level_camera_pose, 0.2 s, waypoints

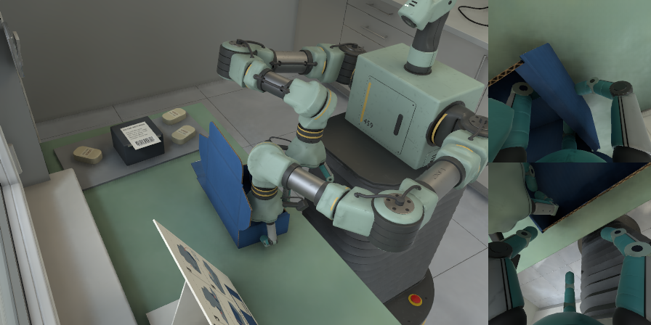R 164 745 813, -5 99 -14, 59 14 80, 107, tips 0 -62 147, 53 31 147, -53 31 147. L 71 831 738, 0 100 0, 44 0 -90, 10, tips 0 16 132, 9 -7 131, -9 -7 130. Base. Camera 839, 2 63 78, 100 -4 0
R541686453495599486559514580107t500500500i500500500m500500500 L518708434500600500544500410010t500500500i500500500m500500500 B500500500

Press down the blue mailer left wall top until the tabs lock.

R541686453495599486559514580108m500501500 L518708434500600500544500410000t500494497i499506498m502506497
